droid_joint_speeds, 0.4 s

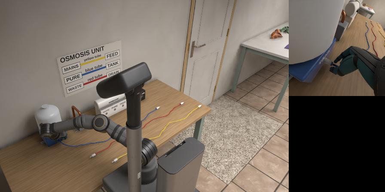R joints -11 73 53 51 97 -86 -24, 600 226 49, 38 18 -91, 0 -98 -20, 8, tips 12 25 104, 13 54 105, 6 37 62. Torso joints 556. Base. Camera -490 506 1074, 61 -56 -56, -66 -75 2

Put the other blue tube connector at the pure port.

[0.25, -0.33, 0.09, 0.50, 0.13, -0.13, 0.23, 0.81, 0.000, -0.008, 0.000, 0.000, 0.005, 0.000, 0.000, 0.000, 0.000, 0.000, 0.000, 0.000, 0.000]
